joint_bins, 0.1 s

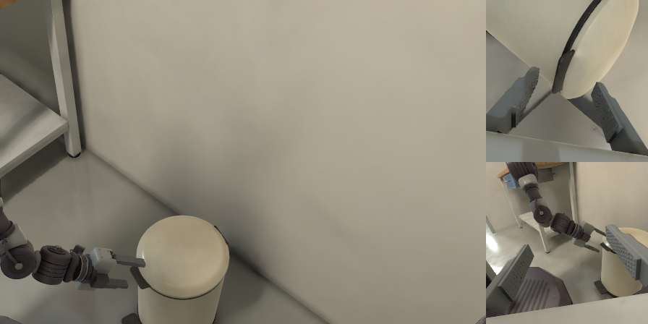R joints 43 45 -109 81 7 56 -152, 324 -78 602, -15 99 -7, 98 16 12, 104. L joints 1 24 -64 60 44 -17 -25, 420 263 374, 80 14 -58, 54 25 81, 74. Torso joints 564. Camera 415 -428 1689, 20 61 -77, 98 -15 14

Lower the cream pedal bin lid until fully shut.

128 128 128 128 128 128 128 255 123 135 126 148 136 120 119 254 128
